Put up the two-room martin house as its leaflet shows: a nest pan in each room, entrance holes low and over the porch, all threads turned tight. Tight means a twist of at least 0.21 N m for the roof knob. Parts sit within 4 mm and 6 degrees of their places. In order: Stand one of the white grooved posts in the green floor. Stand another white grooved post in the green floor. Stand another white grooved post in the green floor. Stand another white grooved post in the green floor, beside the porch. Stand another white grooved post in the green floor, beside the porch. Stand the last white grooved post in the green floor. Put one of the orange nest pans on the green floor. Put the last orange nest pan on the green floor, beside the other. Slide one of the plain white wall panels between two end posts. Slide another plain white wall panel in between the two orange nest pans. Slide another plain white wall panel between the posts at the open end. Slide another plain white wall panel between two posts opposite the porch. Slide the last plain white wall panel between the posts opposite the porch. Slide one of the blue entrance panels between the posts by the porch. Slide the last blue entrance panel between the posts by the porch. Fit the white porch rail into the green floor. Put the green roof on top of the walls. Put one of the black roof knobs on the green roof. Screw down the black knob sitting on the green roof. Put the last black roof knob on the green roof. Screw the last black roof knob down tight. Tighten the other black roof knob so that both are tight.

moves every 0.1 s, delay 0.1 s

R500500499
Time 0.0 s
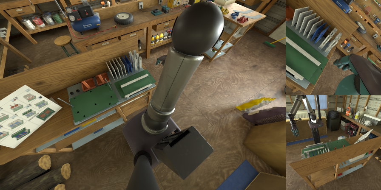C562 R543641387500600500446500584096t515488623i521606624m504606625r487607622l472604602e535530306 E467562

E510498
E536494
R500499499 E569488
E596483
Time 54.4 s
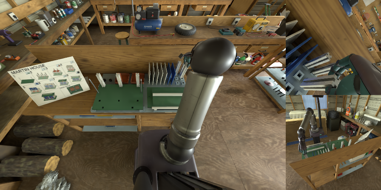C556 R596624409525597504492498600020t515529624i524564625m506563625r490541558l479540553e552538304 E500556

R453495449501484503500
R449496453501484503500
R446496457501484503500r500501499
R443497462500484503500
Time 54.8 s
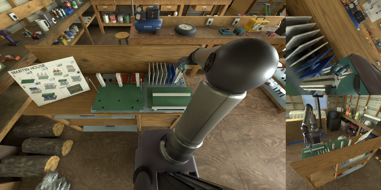C556 R579622391521597510474496596019t515529624i524564625m506563626r490542557l478541551e551530286 E500556

R440499467500484503500
R438500471500484503500
R436500474501484503500
R436500476501484503500
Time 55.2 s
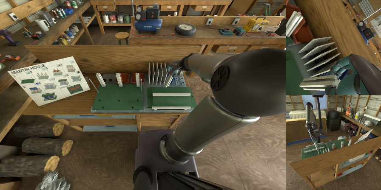C556 R556621378515598515454494589019t515529624i524564625m506563626r490542556l478541551e548527273 E500556

R435501477500484504500
R436501478500485504500
R436501478500485504500
R436500478500484503500
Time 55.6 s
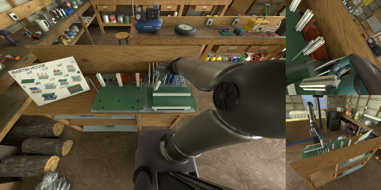C556 R533622370508598518438491578019t515529624i524564625m506563626r490542556l478541551e545527267 E500556

R436500478500484503500
R436500478500484503500
R436501478500485503500
R436501478499484504500
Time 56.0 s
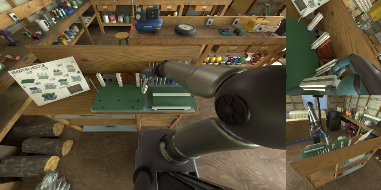C556 R511622363502598519425489565019t515529624i524564625m506563626r490542556l478541551e545527265 E500556

R436501478499484504500
R436500480499484504500
R435501482499485503500
R434501486499485503500
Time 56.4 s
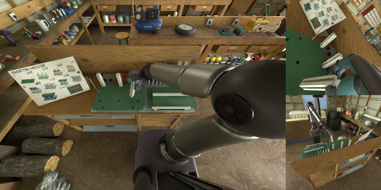C556 R488623356494598518414486550019t515529624i524564625m506563626r490542556l478541551e545527268 E500556

R434503490499484503500
R434503496499484504500
R434505502499484504500
R434505508499485503500t500520494l500501500
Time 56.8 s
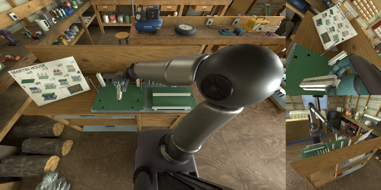C556 R467624352489598515408485535019t515529624i524564625m506563626r490542556l478541551e542528281 E500556

R434506512499485503500
R435507515499485503500e467526550
R438507516499485503500e464529547
R445509515499487503500e466530541
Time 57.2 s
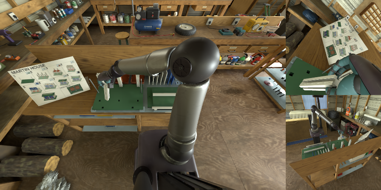C556 R441626356483598510403482516019t515529624i524564625m506563626r490543556l478542551e533535299 E500556

R455510513499489502500e470528535
R471514508e480523526
R486516504e488516517
R496512501e496509510
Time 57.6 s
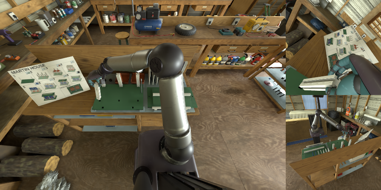C556 R424630360480598506402480502019t515529624i524564625m506563626r490543556l478542551e523545311 E500556

R500506500500500501500e498504505
R501501499
hold
hold
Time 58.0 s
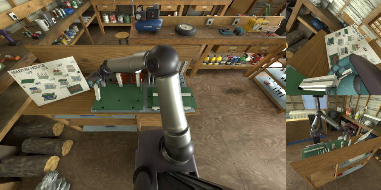C556 R422634361480598506402480502019t515529624i524564625m506563626r490543556l478542551e522547313 E500556

hold
hold
R502498499
hold
hold
R502499499
hold
hold
Rt502520494i499492498l501499503
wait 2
